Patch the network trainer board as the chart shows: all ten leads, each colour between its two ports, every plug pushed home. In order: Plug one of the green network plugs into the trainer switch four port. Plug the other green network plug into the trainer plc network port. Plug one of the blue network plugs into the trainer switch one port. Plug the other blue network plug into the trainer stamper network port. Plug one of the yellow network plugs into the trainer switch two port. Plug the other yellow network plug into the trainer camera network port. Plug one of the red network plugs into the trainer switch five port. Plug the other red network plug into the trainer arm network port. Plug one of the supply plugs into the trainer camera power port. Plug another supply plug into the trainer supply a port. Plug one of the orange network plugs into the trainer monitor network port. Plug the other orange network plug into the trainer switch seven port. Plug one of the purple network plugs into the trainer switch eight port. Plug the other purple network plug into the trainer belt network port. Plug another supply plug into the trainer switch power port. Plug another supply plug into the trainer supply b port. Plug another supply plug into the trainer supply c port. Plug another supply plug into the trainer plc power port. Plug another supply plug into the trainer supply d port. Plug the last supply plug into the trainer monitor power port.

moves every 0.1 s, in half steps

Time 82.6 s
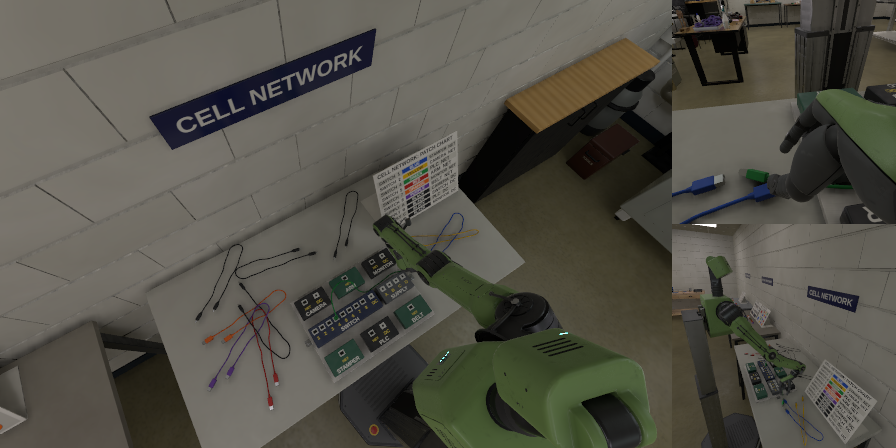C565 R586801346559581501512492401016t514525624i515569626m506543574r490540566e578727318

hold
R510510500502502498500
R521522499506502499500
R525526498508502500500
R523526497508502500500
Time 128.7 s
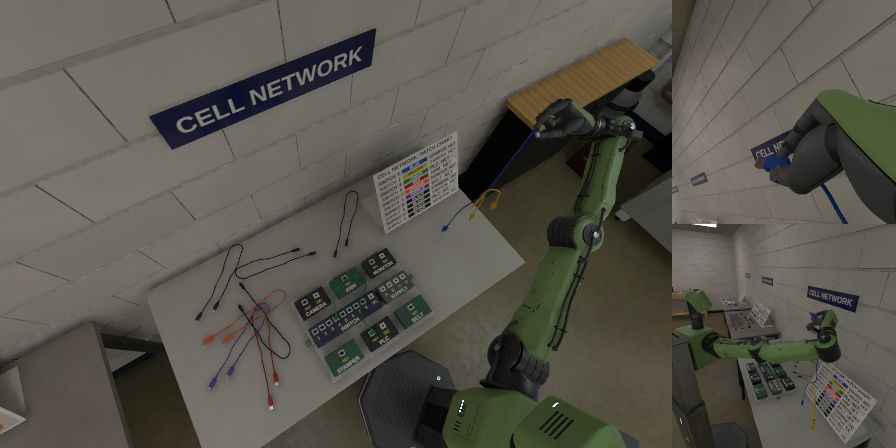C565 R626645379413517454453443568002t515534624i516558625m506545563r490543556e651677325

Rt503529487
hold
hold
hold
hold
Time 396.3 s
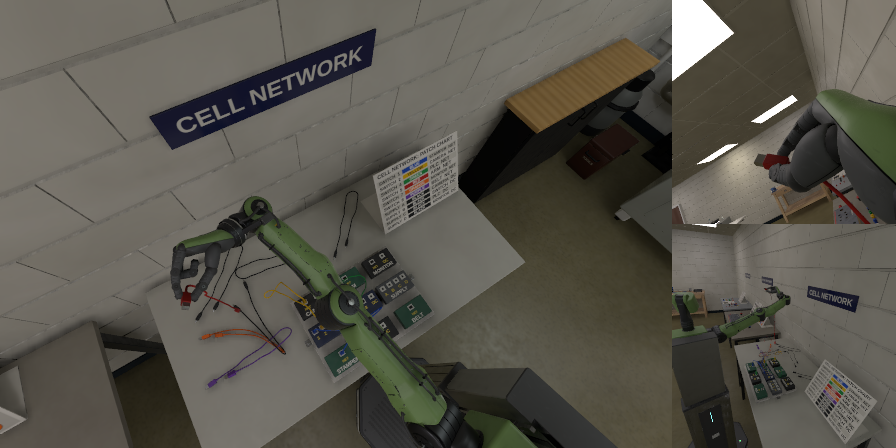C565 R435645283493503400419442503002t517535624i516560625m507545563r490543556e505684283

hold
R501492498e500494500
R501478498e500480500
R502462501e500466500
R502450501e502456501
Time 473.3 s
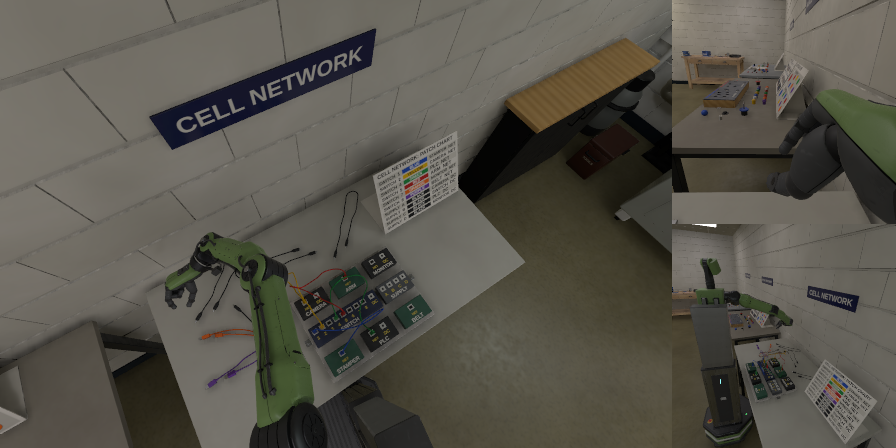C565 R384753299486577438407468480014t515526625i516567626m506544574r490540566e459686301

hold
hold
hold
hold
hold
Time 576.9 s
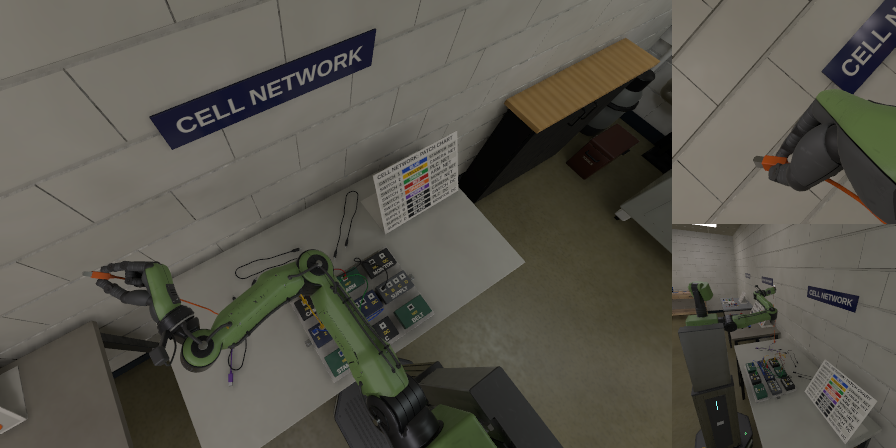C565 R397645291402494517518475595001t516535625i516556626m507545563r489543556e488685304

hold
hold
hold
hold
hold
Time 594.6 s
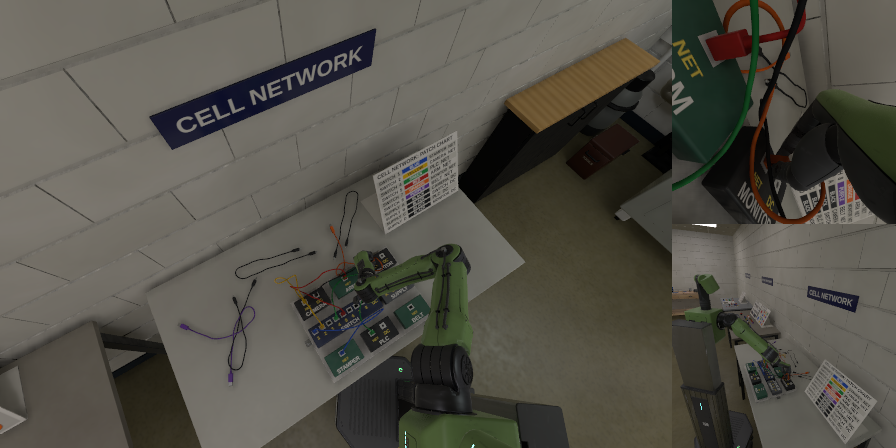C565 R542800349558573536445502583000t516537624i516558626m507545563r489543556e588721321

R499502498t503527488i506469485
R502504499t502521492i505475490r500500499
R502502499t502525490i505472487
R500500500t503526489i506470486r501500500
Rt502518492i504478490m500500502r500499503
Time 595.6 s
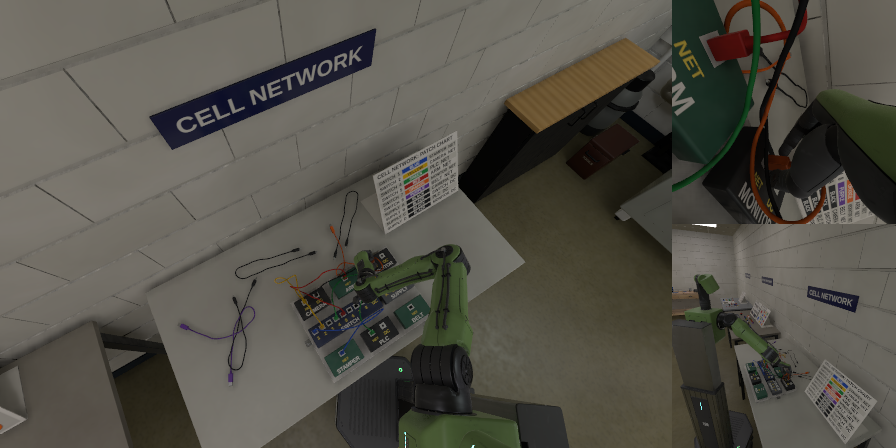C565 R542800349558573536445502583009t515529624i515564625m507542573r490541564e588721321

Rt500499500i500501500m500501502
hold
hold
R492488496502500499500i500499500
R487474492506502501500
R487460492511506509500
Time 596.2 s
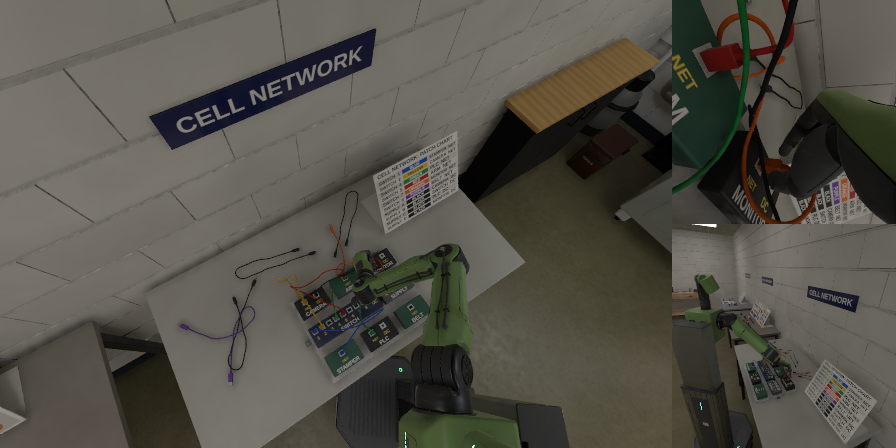C565 R540796348557573538446499584010t515529624i515564625m507544574r490540566e588721321

R494452494515512516500t500501500
R499452498519514521500
R502454499519514526500t500496500i500504500
R502456499519514526500
R499456498518514527500
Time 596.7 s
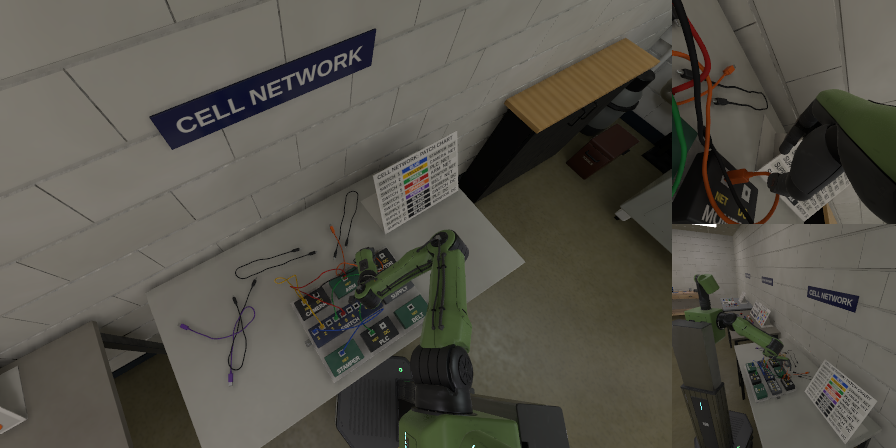C565 R539784347545578544460474588015t515526624i515568625m507544574r490540566e584710327

R498458497519512528500
R495460496517510529500
R492462496515508531500
R489464495515508531500
R486468500513510530500
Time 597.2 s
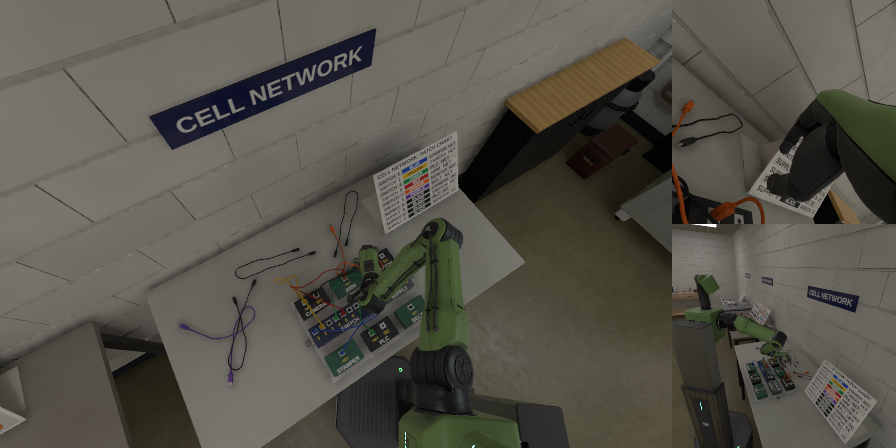C565 R536774347526581553479452585016t515525624i515568625m507544574r490540566e576700332

R481474508513512530500
R473482520510516529500
R468490531507520529500
R465492535507522529500
R464490536506520527500
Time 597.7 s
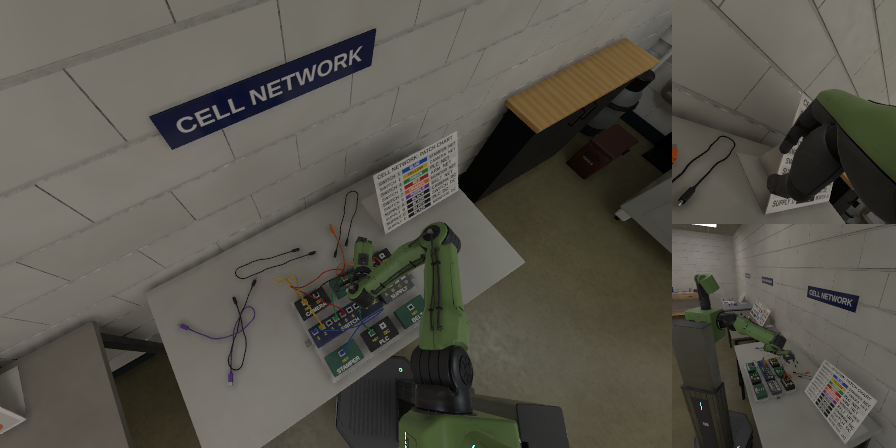C565 R527770354513582556508443582016t515525624i515568625m507544574r490540566e577705331

R464488536506520527500
R465488535506522527500
R467488534504522528500
R467488534504522528500
R467486534504522528500
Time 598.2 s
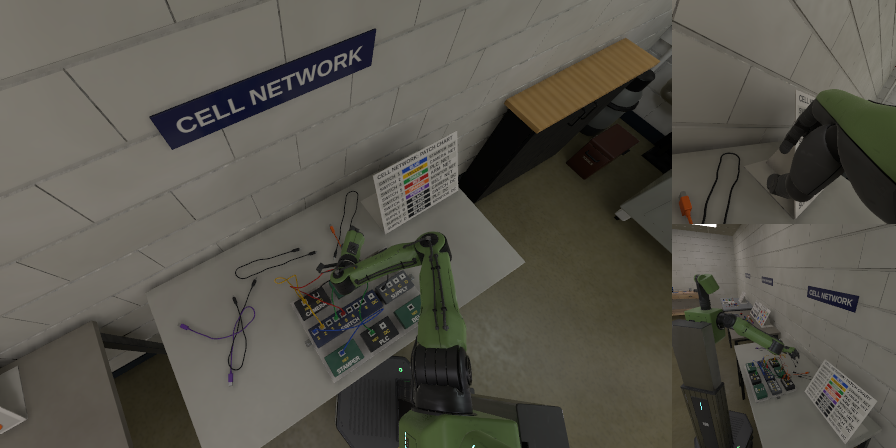C565 R518767363504582557539446575016t515525624i515568625m507544574r490540566e574715328

R470486531505520526500
R482490519504512517500
hold
hold
hold
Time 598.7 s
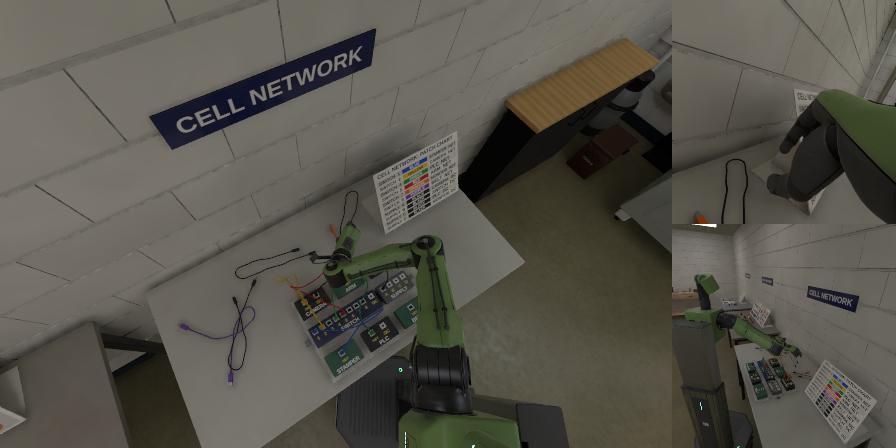C565 R514765367500581558550450570016t515525624i515568625m507544574r490540566e572719327

hold
R499510498e500510500
R499526498e500526500
R500540500e500540500
R498550501e502546499
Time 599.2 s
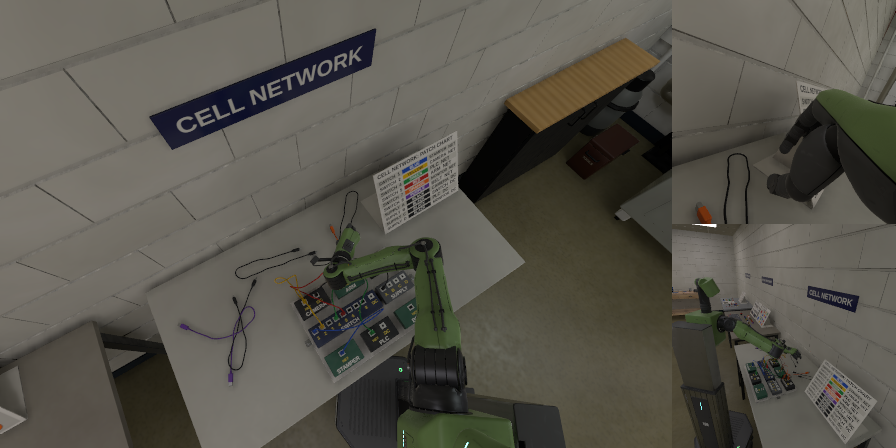C565 R514772367500581558550449570016t515525624i515568625m507544574r490540566e572724327

R498556501e503550498
R499552498e502548499
R498546497e500544500
R498536497e498540501
R497520499e497524502
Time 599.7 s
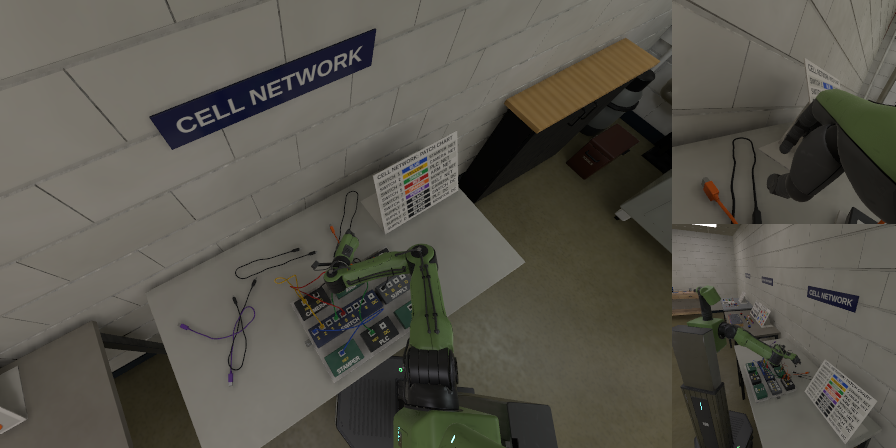C565 R514784367500581558550450570016t515525624i515568625m507544574r490540566e572736327

hold
hold
hold
hold
R500502500499502503500
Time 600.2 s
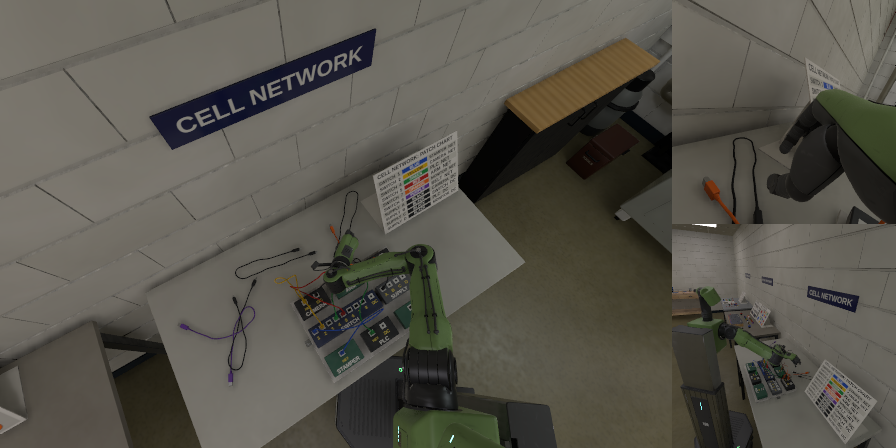C565 R514784367500581559550450570016t515525624i515568625m507544574r490540566e572737327

R492506510499508510500
R487510520499516520500
R485514524500520526500
R485520524499520527500
R485522524499520527500
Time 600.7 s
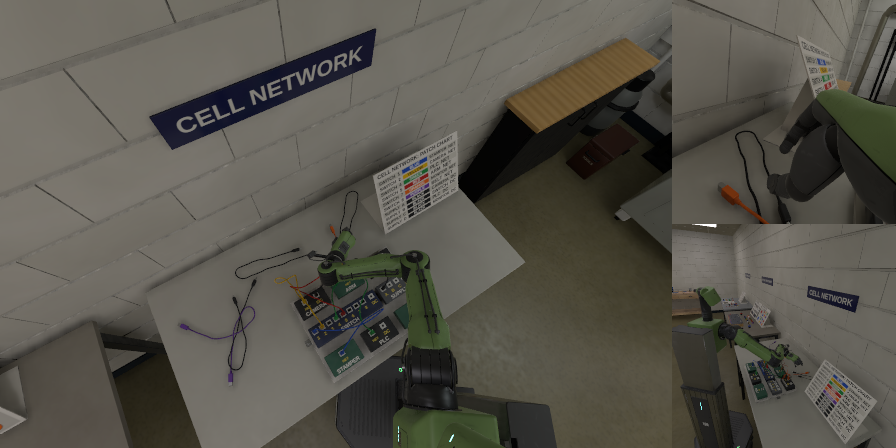C565 R510788372493581558570462561016t515525624i515568625m507544574r490540566e568744324

R487522523500520526500
R488524522499520524500
R487526520499520524500
R488530515500520526500
R489534509500520526500
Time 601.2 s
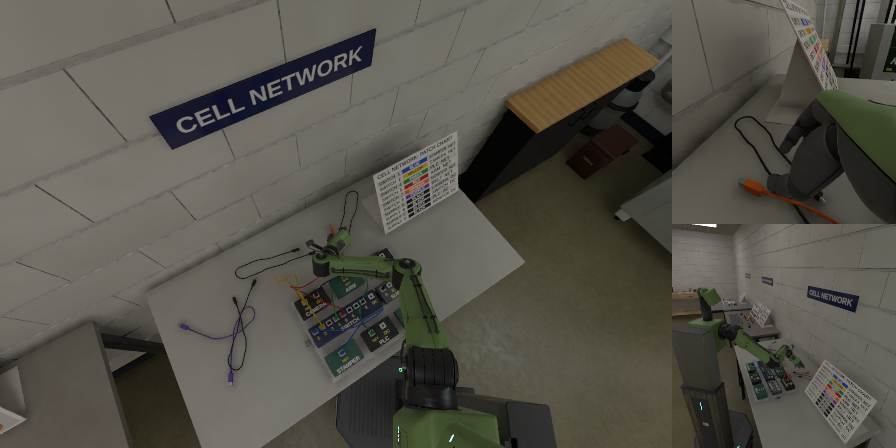C565 R507796378485578560587482546016t515525624i515568625m507544574r490540566e562751320

R495536503499520524500
R497534499502518521500
R499520498502510513500
R500506500
hold
hold
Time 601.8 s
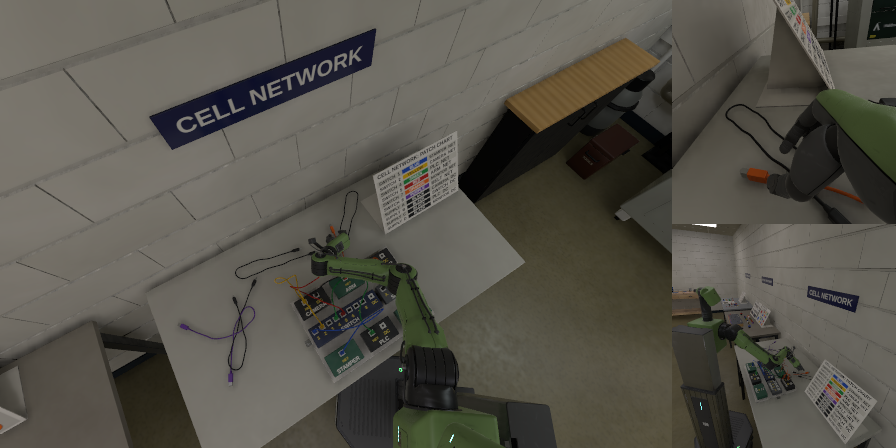C565 R506801378481576563593493536016t515525624i515568625m507544574r490540566e559755318

R498510511498500501500
R497520524498498504500
R494524528497498507500
R496524527
R498524523497498502500
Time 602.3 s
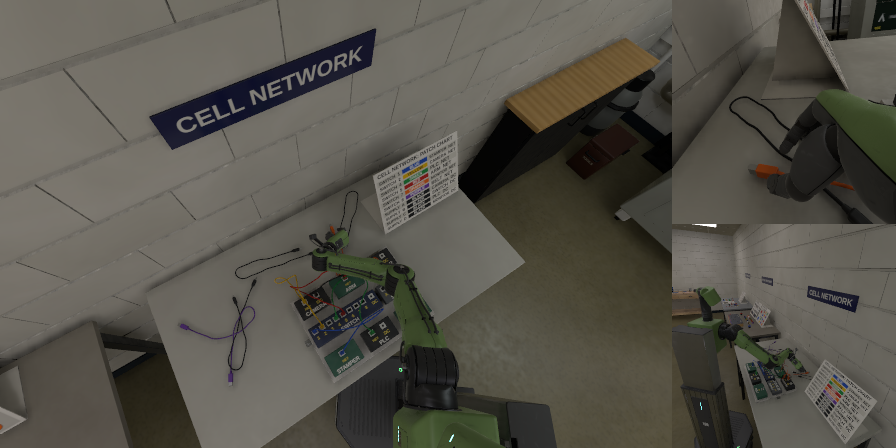C565 R505806384478576561593497537016t515525624i515568625m507544574r490540566e557756317

R498522518497498502500
R497522514497498502500
R498520508497498502500
R498516504496500501500
R499512503
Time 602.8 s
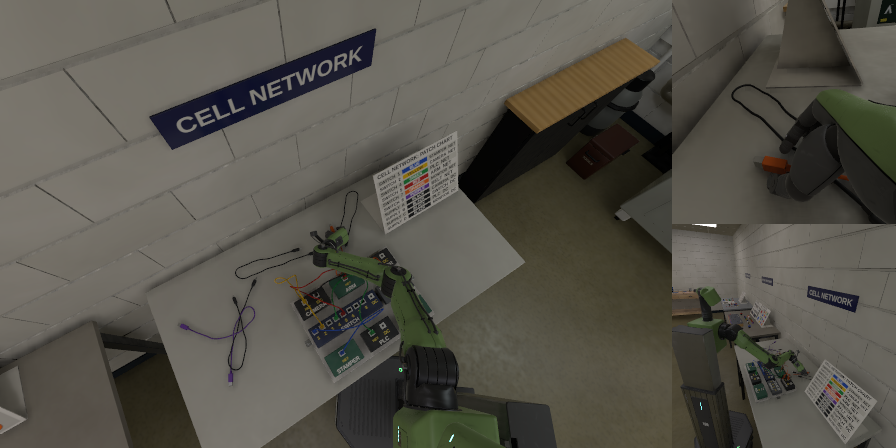C565 R504812387476578558592500538016t515525624i515568625m507544574r490540566e554758316

hold
hold
Rt500503500i500497500
Rt499504500
Ri500496500
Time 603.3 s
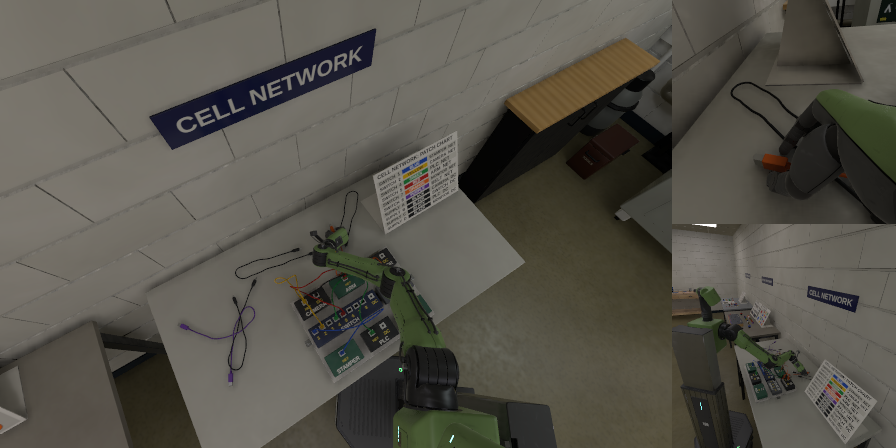C565 R504813387476579557592500538012t516528624i515566625m507544574r490540566e554758316

Rt499503500i500496500
Rt499503500i500496500
Rt499503500i500496500
Rt499504500i500496500
Rt499504500i500495500
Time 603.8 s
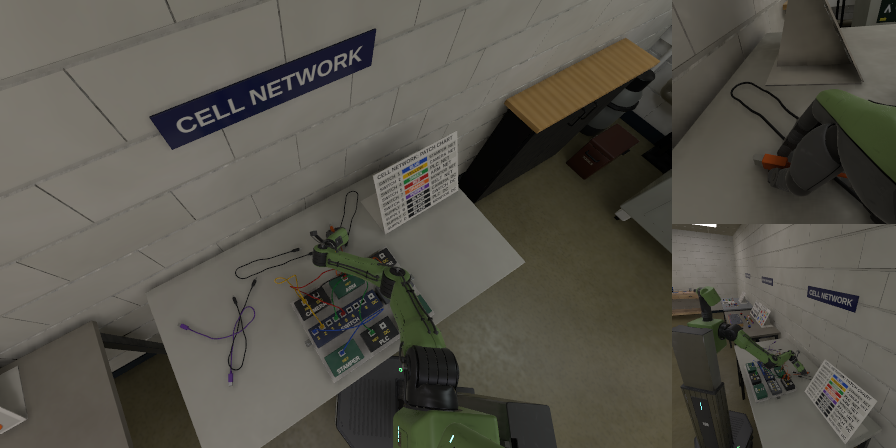C565 R504813387476579557592500538005t516532624i516560625m507544574r490540566e554758316

Rt499504500i501495500
Rt499504500i501495500
Rt499501500i500498500
Rt500507497i501493497m500500499r500501499
Rt500513495i502487494m500500497r500500497
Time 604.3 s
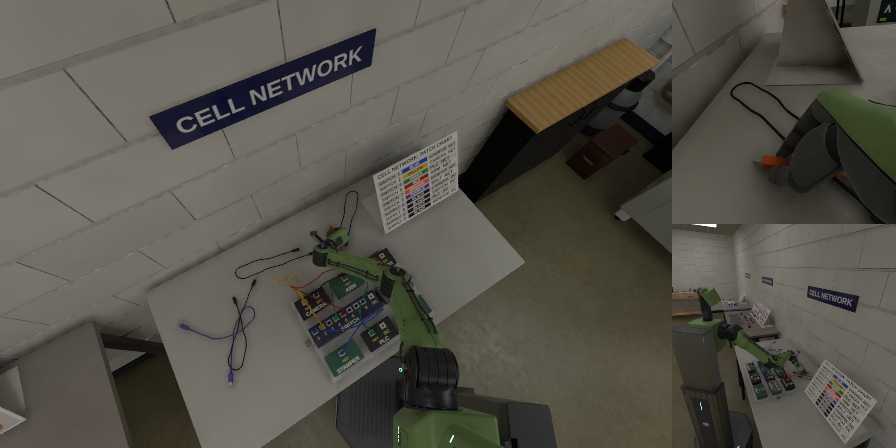C565 R504813387476579557592500538002t516534624i516556625m507544574r490540566e554758316

Rt500515495i502487494
Rt500509498i501493498m500500497r500500497
Rt500507498i501495498m500500497r500500497
Ri501494498m500500497r500500497
Rm500500497r500500497
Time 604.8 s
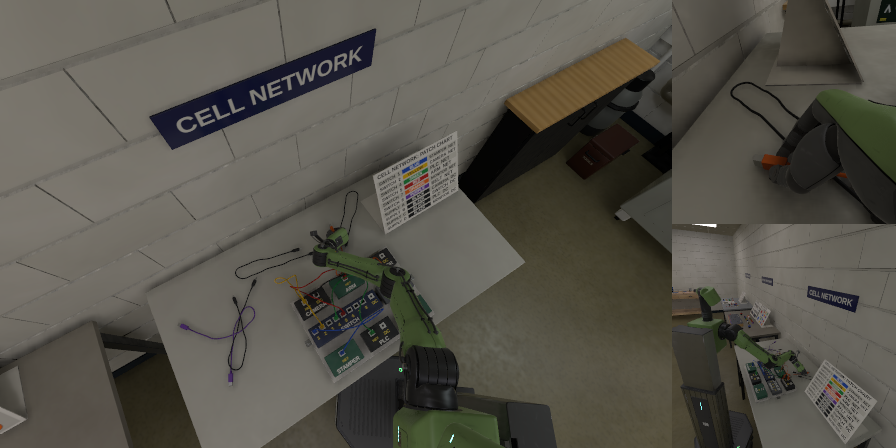C565 R504813387477579557592500538001t516534624i516557625m507544569r490540561e554758316

Rt500506498m500500497r500501497
R500498500t499507498i501492498m500500497
R500490500502500499500t500508498i502491497m500500497r500501498
R499478498503500498500t500509498m500500497r500501498
R499464498505500497500i501490497
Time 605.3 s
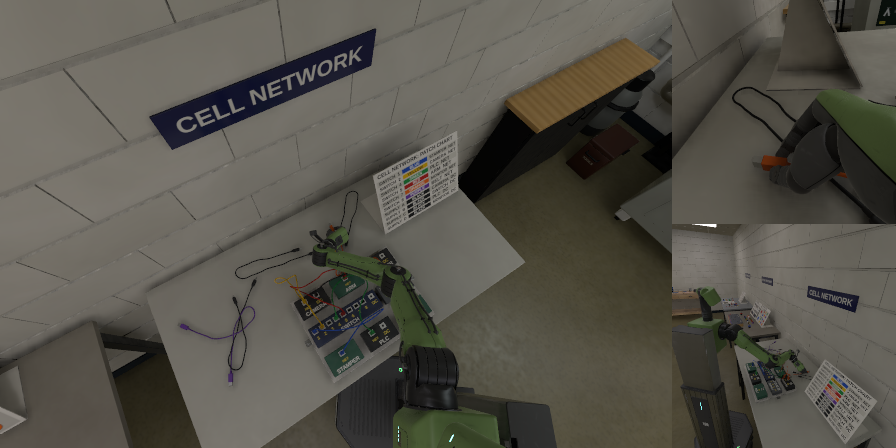C565 R504809387477578559592498538001t515534624i517556625m507544564r490542557e554757316

R499456498504502495500t501510497i501491497m500501498r500501499
R500450500504500492500
R500448500504494488500
R503460498502484482500
R506476498499478477500
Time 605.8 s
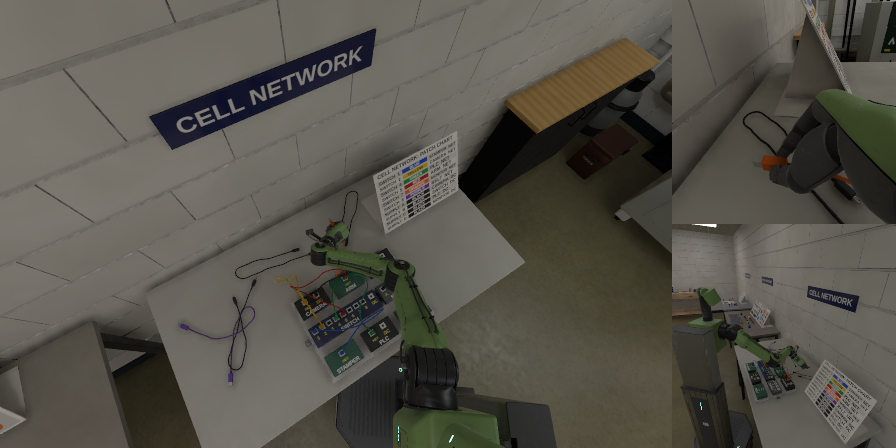C565 R505798387482578560588486545002t516534624i516557625m507545563r490542556e557752320

R506484498498476475500
R506482498498476475500
R511480495498476472500
R517476493500480471500
R527474490503484469500
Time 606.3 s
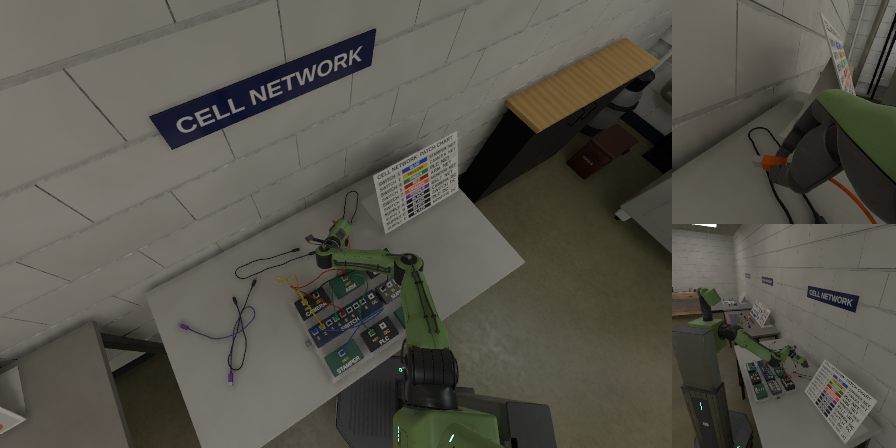C565 R508792386491582556571465562002t516534624i516557625m507545563r490542556e563747323

R537474487505488468500
R553476482507494467500
R566480476508498466500t502510497r500501499
R569484471510500467500i501490496
R563486473508502473500t503513496i502487495
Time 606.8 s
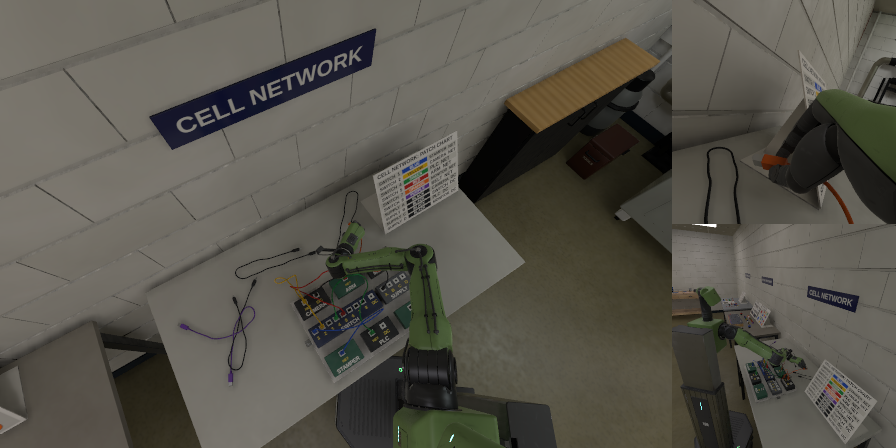C565 R525787380514577562553441561002t517534624i516556625m507545563r490543555e572737327

R538490485506502484500t502515495i502485495
Rt502518494i503484494
Rt501515495i503486495
R500500500t500509497i501491497
hold
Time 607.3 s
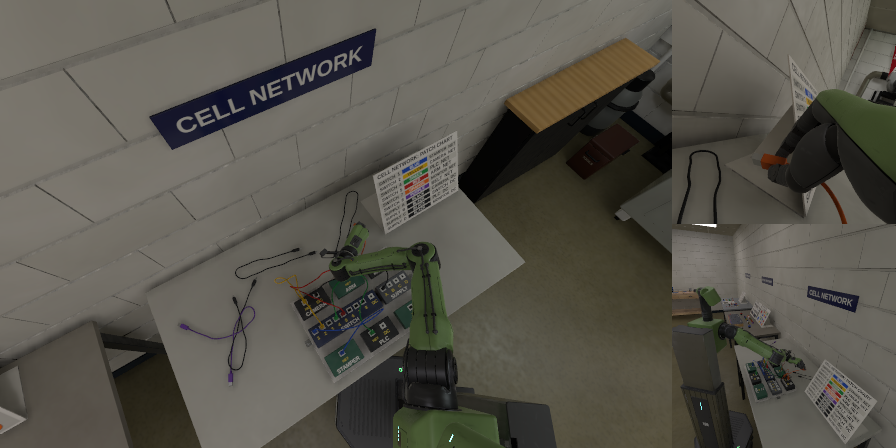C565 R528786379518575564551437559002t517534624i516556626m507545563r490543555e573735328

R502498499
R500490500t500510497e500490500
R499478498e500478500
R502466499e500466500
R502456499e500458500
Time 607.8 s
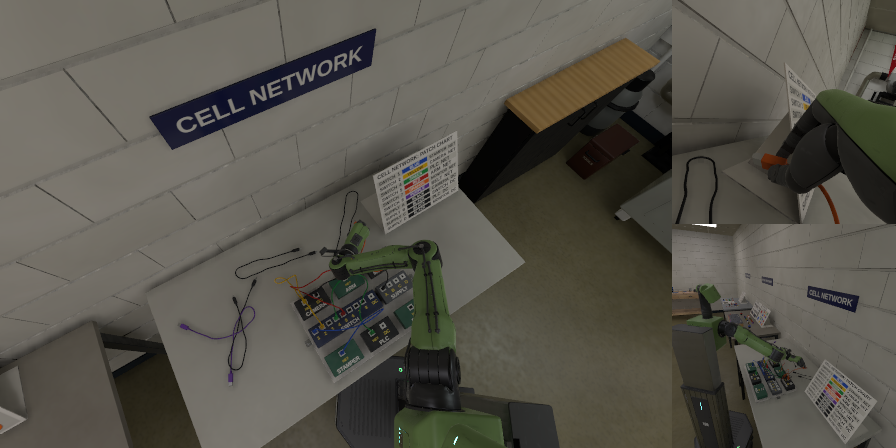C565 R528780379518575564551438559002t517534624i516556626m507545563r490543555e573731328

R500446500e498452501
R500442500e497452502
R502446499e498454501
R502452499e500456500
R502452499e500456500
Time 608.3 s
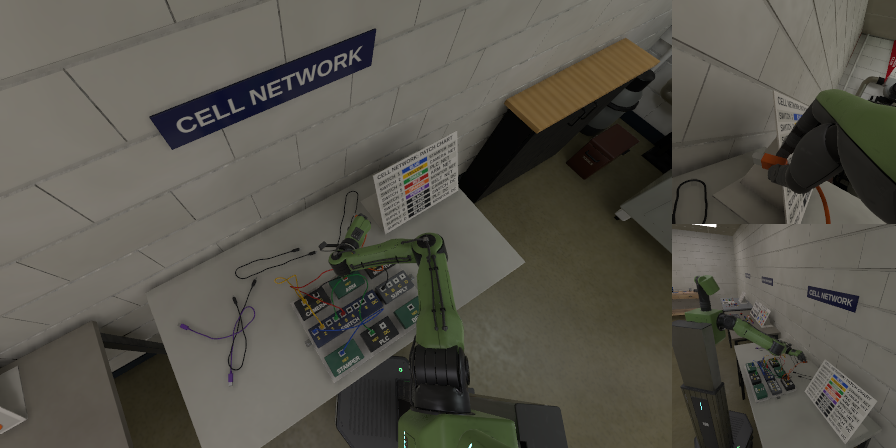C565 R528766379518574564551437559002t517534624i516556626m507545563r490543555e573717328

R503454501e500456500
R503456501e500456500
R502454499e500456500
R502452499e500456500
R502454499e500456500
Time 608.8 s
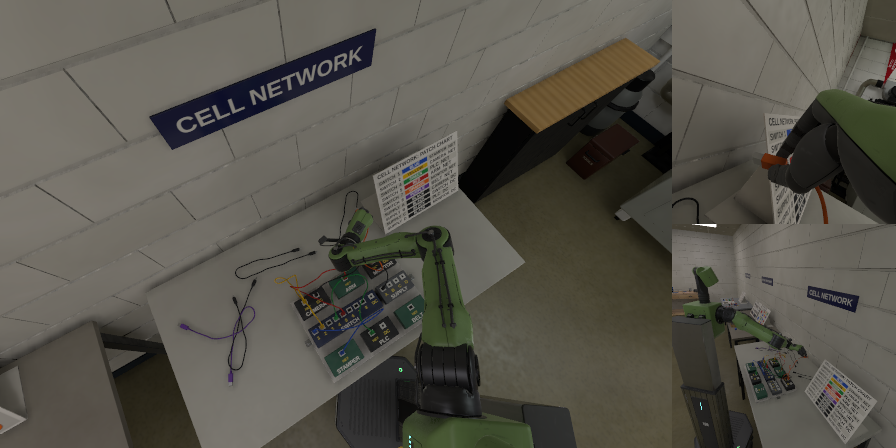C565 R528754379518574564551437559002t517534624i516556626m507545563r490543555e573705328

R502454499e500456500
R502452499e500456500
R503454501e500456500
R503462501e502460499
R502474499t499510497e502470499
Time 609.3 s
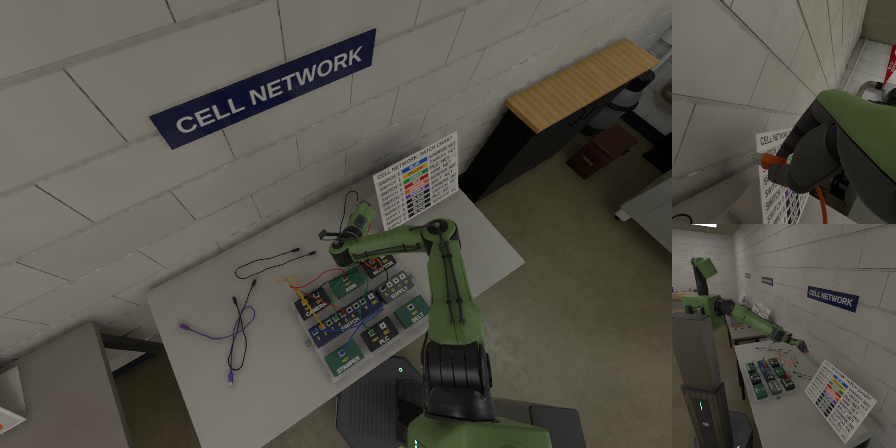C565 R528743379518575564551437559002t517534624i516556626m507545563r490543555e573693328

hold
hold
R498498501
hold
hold
hold
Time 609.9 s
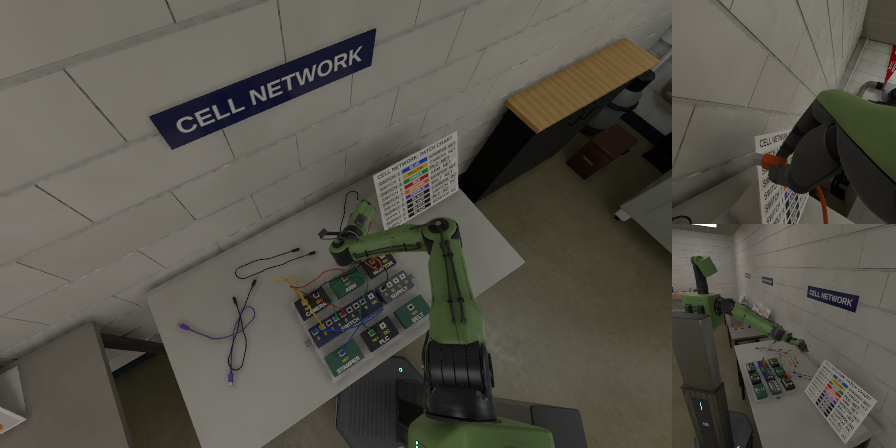C565 R528742379518575564551437559002t517534624i516556626m507545563r490543555e573691328

B499500500
B490500500
B474500500
B460500500
B452500500
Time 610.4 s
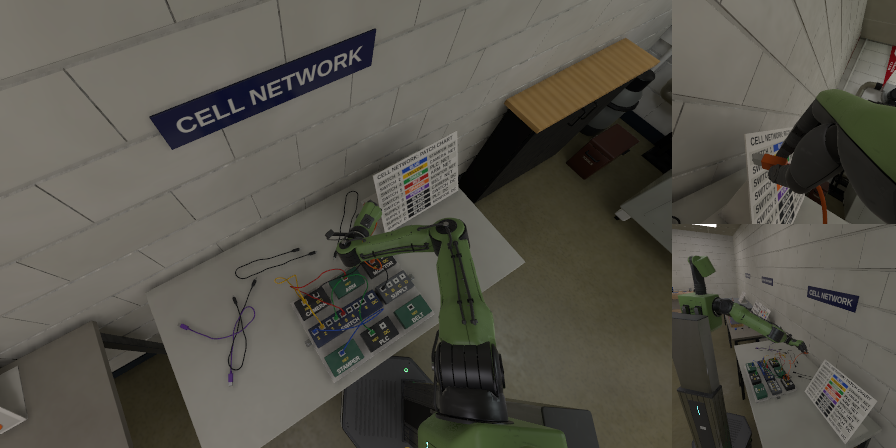C565 R536742378518575564551437559002t517534624i516556626m507545563r490543555e583691327

B450500500
B456500500
B468500500
B484500501
B497500506
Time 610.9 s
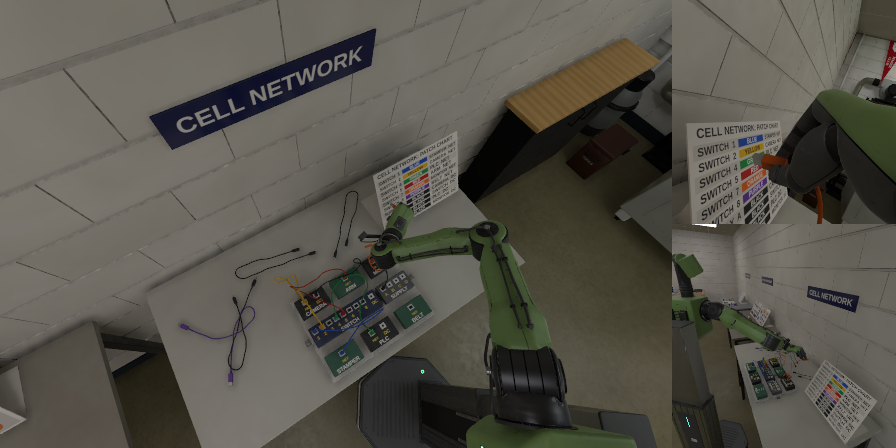C565 R559742376517575564551438559002t517534624i516556626m507545563r490543555e603691325

B502500516
B501500529
R499498498 B500500542
B500500552
R501498497 B500500561
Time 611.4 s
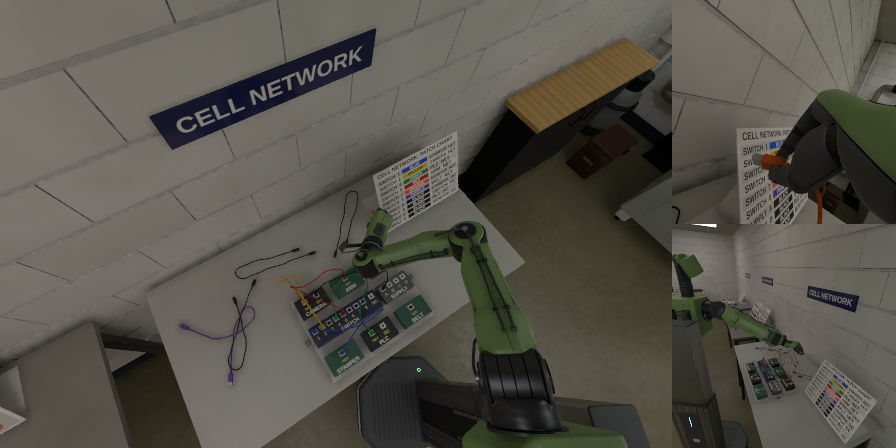C565 R537742370510575565543438565002t517534624i516556626m507545563r490543555e587691325

B500500568
R495500498 B500500574
B500500575
B500500575
B500500572
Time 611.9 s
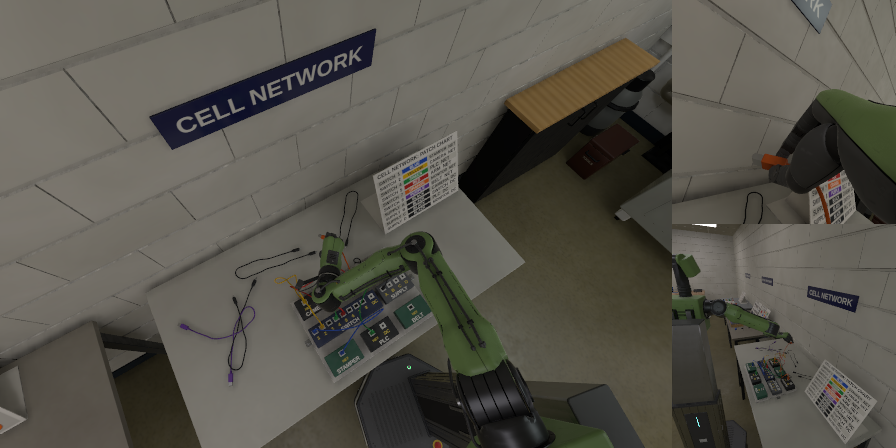C565 R494742346492575566524438574002t516534624i516556626m507545563r490543555e555691316

B500500567
B500500559
B500500550
B500500539
B500500527
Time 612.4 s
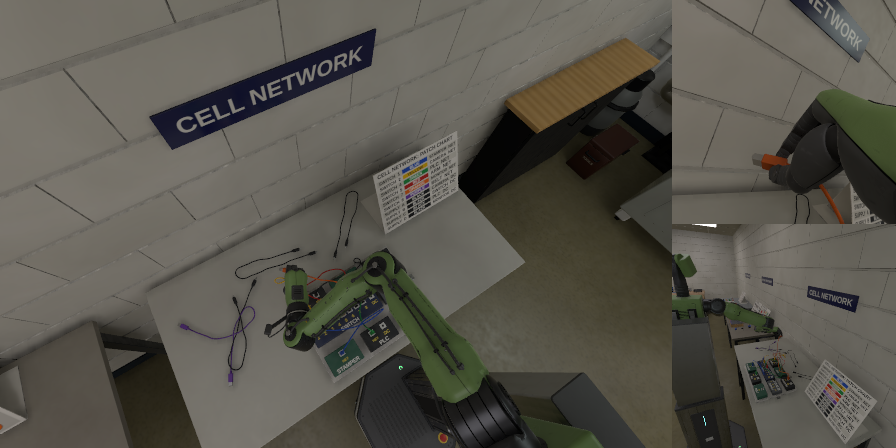C565 R466742320478575562508438578002t516534624i516556626m507545563r490543555e533691304

R504500502 B500500513
hold
hold
hold
hold
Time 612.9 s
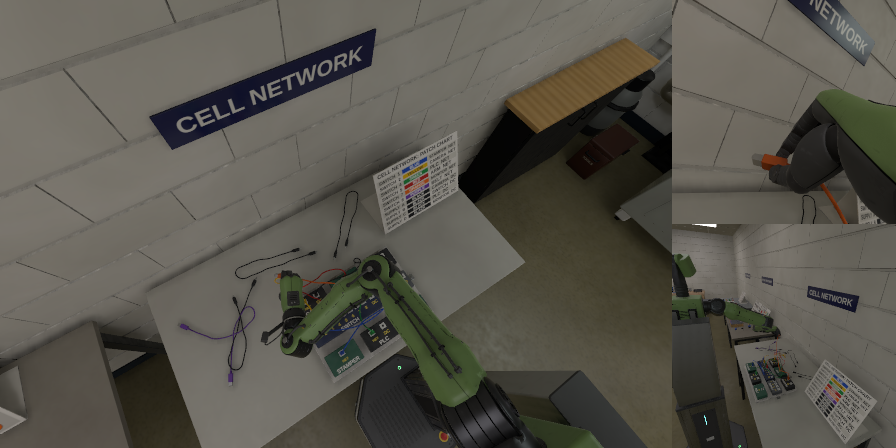C565 R464742317477575562506438578002t516534624i516556626m507545563r490543555e531691303

hold
hold
hold
hold
hold
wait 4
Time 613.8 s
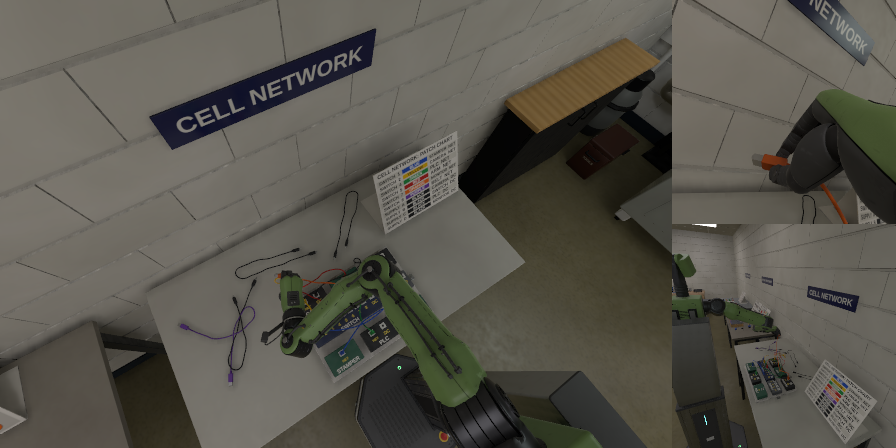C565 R464742317477575562506438578002t516534624i516556626m507545563r490543555e531691303

R530516493502494490500
R561532489505486478500
R581542486503484472500
R587544486499486470500t501511497i502488495
R591548486497490470500t501514496i503485494
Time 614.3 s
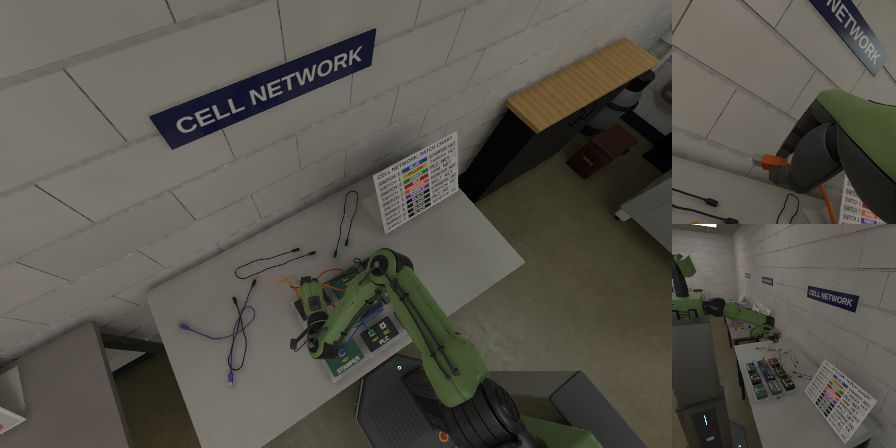C565 R483752314486578561483437576002t516534624i516556625m507545563r490543555e537689306

R591546486495492472500t501516494i503484493
R591544484493496472500t501519493i503482492
R591544484491498472500t502521492i503480491
R589544482489500469500t502522492
R583542482490502465500t501515495i502486494
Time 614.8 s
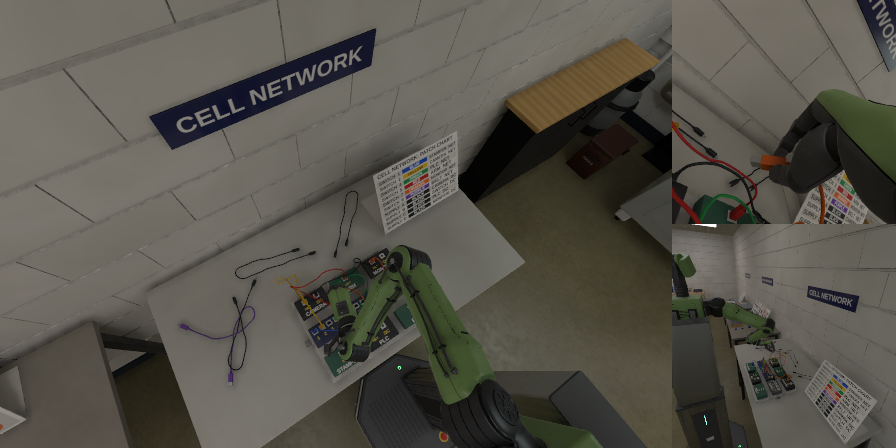C565 R508764310506583555465450579001t516535624i519556625m507545563r490543555e549690309

R569542481492502464500t501509497i499491496
R555542483492502464500
R541542488494502464500
R528542491496500462500i501491497
R518542495496500462500
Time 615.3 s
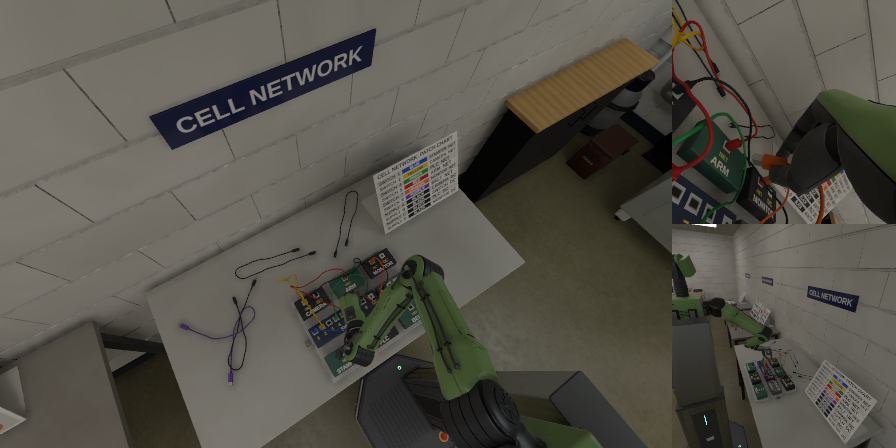C565 R522775307536579550452470582002t516534624i516556625m507545563r490543555e559701306

R512544499494498464500
R508546500492496466500
R508548498492496466500i502489496
R508546496491498470500t502510497
R506544496491498478500t501513496i502487495
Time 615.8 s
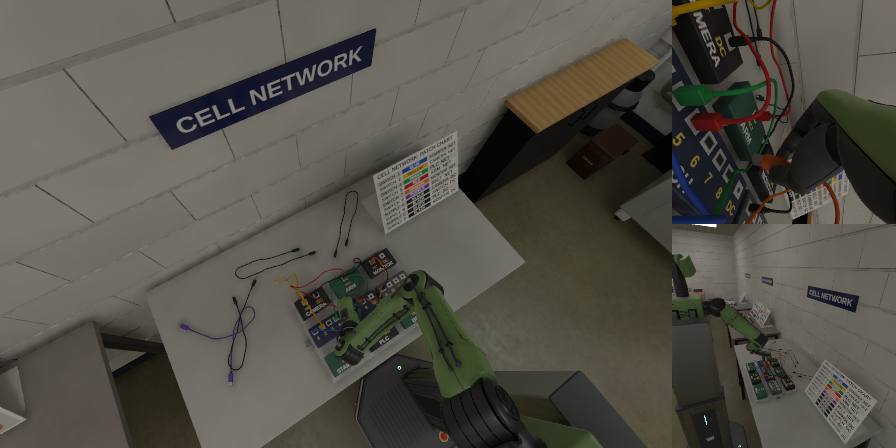C565 R525787307558567546444492582002t516534624i516556625m507545563r490543555e562712298

R502540498491500488500t502515495i503485494
R502534500492502496500t501513496i502487495
R500526500t501510497i501490496
R500518500496500500500t501509498i501491497
R500510500498500500500
